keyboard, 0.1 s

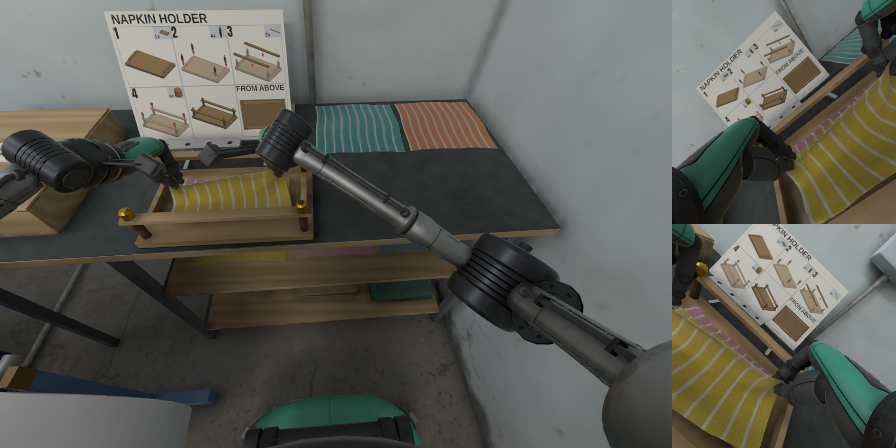R -121 383 441, -6 97 22, -27 -22 94, 0, tips 15 40 125, 25 48 125, 8 49 127, -10 43 56, -22 42 51. L -329 387 408, 2 97 22, -3 22 -97, 0, tips 15 -40 125, 24 -49 125, 7 -50 127, -10 -43 56, -22 -42 51. Base. Head -4 44. Camera 468, 1 79 61, 100 -1 0

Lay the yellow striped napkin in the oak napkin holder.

R> f3 w2 L> f4 w2
